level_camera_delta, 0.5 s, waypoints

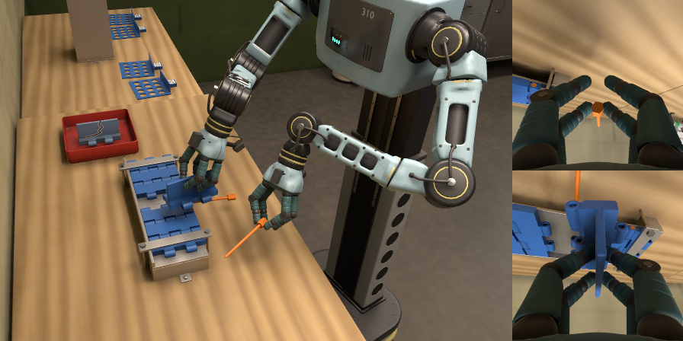R -113 695 875, -39 88 -26, 55 0 -84, 0, tips 19 -7 130, 19 10 131, -19 9 130, -19 -8 130. L 58 726 789, -32 85 -41, 80 1 -60, 14, tips 19 15 131, 19 -15 131, -19 -13 129, -19 13 129. Base. Camera 836, 3 60 80, 100 -5 0

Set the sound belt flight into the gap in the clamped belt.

R426521540500524500499t500521489i500468478m500469479r500530480 L461499635501540500501i500500500m500512495r500489495 B500500500
